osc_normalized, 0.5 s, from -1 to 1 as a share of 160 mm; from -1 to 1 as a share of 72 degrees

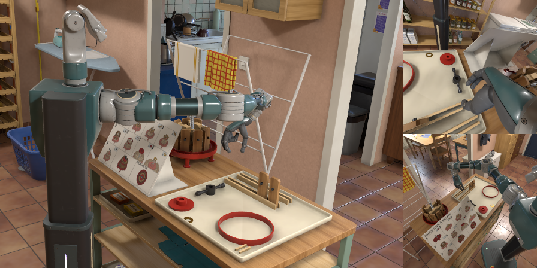R 320 -562 174, -30 -7 -95, 3 100 -8, 36, tips 14 21 124, 24 72 125, 6 72 125, -10 40 66, -21 39 60. Base. Camera -1501 -371 903, 94 -3 -35, -1 -100 5

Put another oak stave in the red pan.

[-0.424, -0.430, -0.095, -0.035, 0.049, 0.463, 0.26, 0.000, 0.000, 0.000, 0.000, 0.000, 0.000, 0.000, 0.000, 0.000, 0.000, 0.000, 0.000, 0.000, 0.000, 0.000, 0.000, 0.000, 0.000]
